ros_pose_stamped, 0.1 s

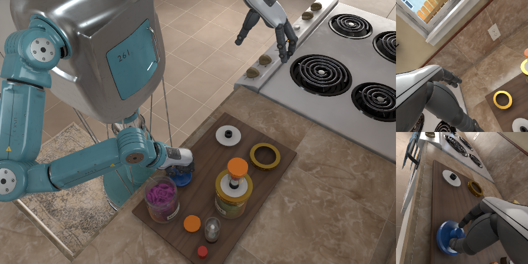R 413 -201 46, 0 0 -100, 71 70 0, 15, tips 16 26 125, 15 69 125, 6 44 75. L 512 31 365, 0 0 -100, -100 0 0, 96, tips 15 12 123, 21 -106 124, 4 -106 125. Base. Camera 674 -535 810, -30 51 -80, 86 51 -1
right_pose: {position: {x: 0.4134, y: -0.2008, z: 0.0465}, orientation: {x: -0.385, y: -0.923, z: -0.001, w: 0.001}}
right_gripper: {position: 0.0155}
right_thumb: {thumb_x: 0.0155, thumb_y: 0.0260, thumb_z: 0.1245}
right_index: {index_x: 0.0153, index_y: 0.0693, index_z: 0.1253}
right_middle: {middle_x: 0.0061, middle_y: 0.0435, middle_z: 0.0746}
left_pose: {position: {x: 0.5123, y: 0.0314, z: 0.3652}, orientation: {x: 0.707, y: -0.707, z: 0.000, w: 0.000}}
left_gripper: {position: 0.0960}
left_thumb: {thumb_x: 0.0152, thumb_y: 0.0120, thumb_z: 0.1231}
left_index: {index_x: 0.0212, index_y: -0.1057, index_z: 0.1242}
left_middle: {middle_x: 0.0041, middle_y: -0.1062, middle_z: 0.1253}
base: {forward: 0.0000, left: 0.0000, turn_left: 0.000}

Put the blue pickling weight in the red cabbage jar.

right_pose: {position: {x: 0.4135, y: -0.2009, z: 0.0466}, orientation: {x: -0.386, y: -0.923, z: 0.000, w: 0.001}}
right_gripper: {position: 0.0093}
right_thumb: {thumb_x: 0.0155, thumb_y: 0.0310, thumb_z: 0.1245}
right_index: {index_x: 0.0153, index_y: 0.0643, index_z: 0.1253}
right_middle: {middle_x: 0.0061, middle_y: 0.0437, middle_z: 0.0751}
left_pose: {position: {x: 0.5122, y: 0.0316, z: 0.3651}, orientation: {x: 0.707, y: -0.707, z: -0.001, w: 0.000}}
base: {forward: -0.0001, left: 0.0002, turn_left: 0.000}
